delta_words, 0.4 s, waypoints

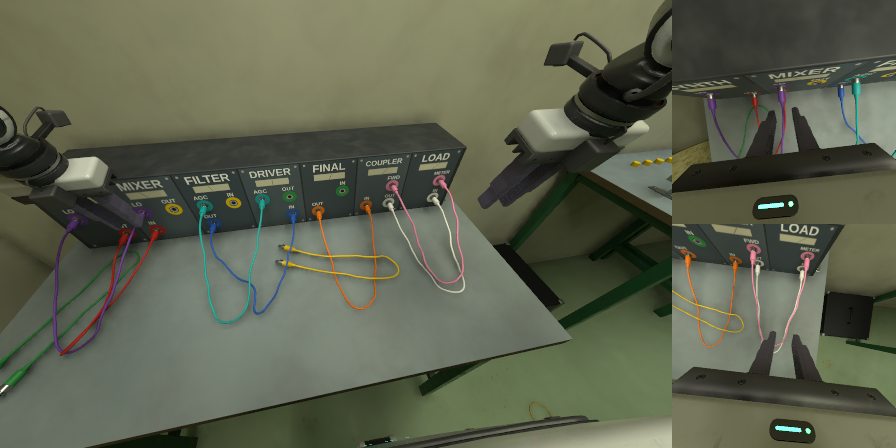R 293 256 320, -4 96 29, 99 0 14, 30. L -461 345 351, -7 95 29, 98 0 22, 30. Base. Head -8 45. Camera 472, 0 71 71, 100 0 0

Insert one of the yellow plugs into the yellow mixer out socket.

R right 0 L right 59 up 35 near 66 ccw 14
